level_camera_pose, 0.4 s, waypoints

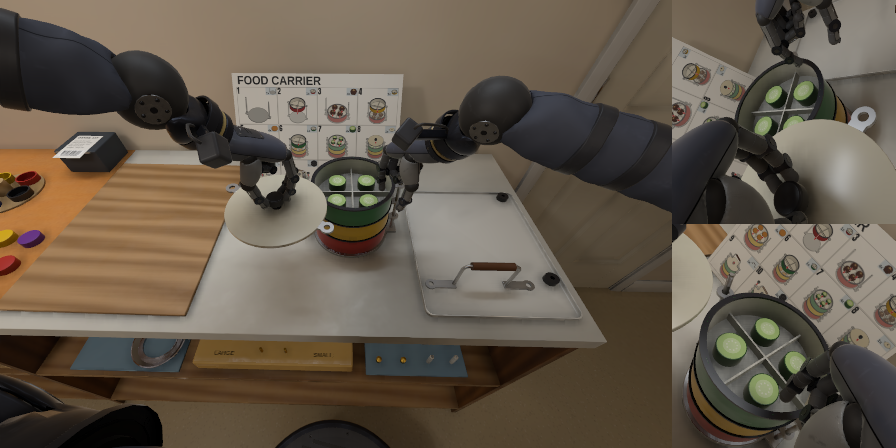R 101 343 384, -11 99 -7, -42 2 91, 28, tips 15 17 124, 15 77 125, 6 43 74, -10 41 66, -22 40 60. L -104 316 347, -1 100 0, -77 0 -63, 21, tips 15 -29 124, 23 -65 125, 6 -65 124, -11 -43 56, -22 -42 51. Base. Head 12 48. Camera 1382, 0 74 67, 100 0 0
R525586346489599493458502591028t500500500i500500500m500500500r500500500l500500500 L474579337499600500423500437021t500500500i500500500m500500500r500500500l500500500 B500500500 E500500

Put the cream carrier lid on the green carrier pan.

R560590331498600499492501600028i500501500m499500500r500499501 L500570357500600501455501411007t502482495i499509498m501508497
